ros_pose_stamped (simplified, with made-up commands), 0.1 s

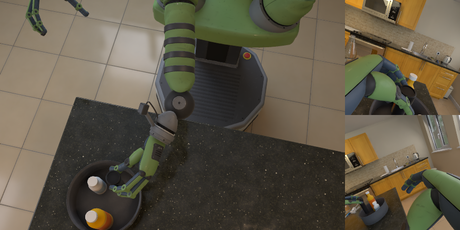R 378 -451 232, 63 61 -49, 77 -58 27, 118, tips 15 -28 141, 23 110 144, 6 110 144. L 772 -193 171, 47 -70 -54, -88 -40 -24, 38, tips 14 -13 147, 24 -68 144, 6 -66 143. Camera 900 -5 1033, -35 -9 -93, -22 98 -1
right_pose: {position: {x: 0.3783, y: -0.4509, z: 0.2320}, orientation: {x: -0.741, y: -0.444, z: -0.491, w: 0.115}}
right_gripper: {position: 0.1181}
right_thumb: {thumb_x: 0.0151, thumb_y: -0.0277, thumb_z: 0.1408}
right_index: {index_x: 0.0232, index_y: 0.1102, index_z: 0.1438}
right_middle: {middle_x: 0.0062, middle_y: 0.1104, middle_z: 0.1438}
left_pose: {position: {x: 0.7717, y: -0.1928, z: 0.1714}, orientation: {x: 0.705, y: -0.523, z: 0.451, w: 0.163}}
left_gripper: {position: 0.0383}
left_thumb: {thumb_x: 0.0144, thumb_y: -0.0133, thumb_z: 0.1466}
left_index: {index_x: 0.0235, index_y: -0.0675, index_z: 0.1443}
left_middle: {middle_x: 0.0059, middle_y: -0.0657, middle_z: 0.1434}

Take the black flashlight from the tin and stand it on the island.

right_pose: {position: {x: 0.3784, y: -0.4510, z: 0.2319}, orientation: {x: -0.741, y: -0.444, z: -0.491, w: 0.114}}
left_pose: {position: {x: 0.7308, y: -0.2025, z: 0.2055}, orientation: {x: 0.664, y: -0.574, z: 0.437, w: 0.196}}
left_gripper: {position: 0.0229}
left_thumb: {thumb_x: 0.0150, thumb_y: -0.0241, thumb_z: 0.1480}
left_index: {index_x: 0.0222, index_y: -0.0575, index_z: 0.1416}
left_middle: {middle_x: 0.0058, middle_y: -0.0617, middle_z: 0.1421}
